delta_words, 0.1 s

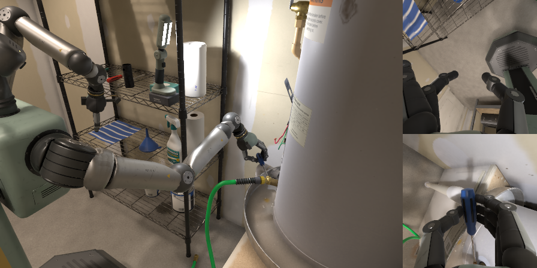R 264 670 997, 59 80 2, 80 -59 5, 18, tips 0 -19 144, 23 16 146, 0 17 146, -23 17 146. L -448 489 990, -25 95 19, 35 27 -90, 45, tips 0 33 145, 23 -103 129, 0 -30 146, -23 -101 131. Camera 1355, 0 48 88, 100 0 0

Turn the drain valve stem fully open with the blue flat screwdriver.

R near 1 tipright 9 close 15t500529485i500485494m500484494r500483493 L right 0 open 1t500500500i500500501m500500500r500497498
